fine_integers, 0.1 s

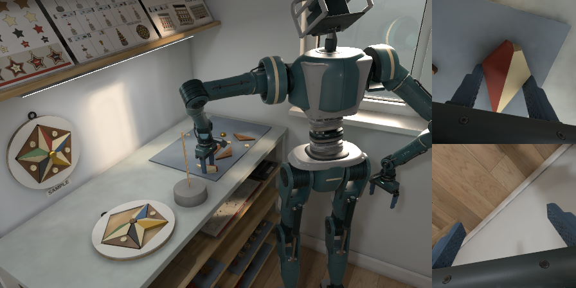R 39 -334 632, 0 2 -100, 95 33 1, 110. L 131 484 881, 0 0 -100, -79 62 0, 53. Base. Camera -1146 536 1700, 87 -7 -48, -12 -99 -8
3863,-33355,63246,-18193,-25506,-258,11000,13098,48420,88062,-13749,28246,70,5280,0,0,0

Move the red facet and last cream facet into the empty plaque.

3861,-33352,63247,-18193,-25506,-258,11000,13107,48521,90061,-13764,28236,70,4659,-5,2,0
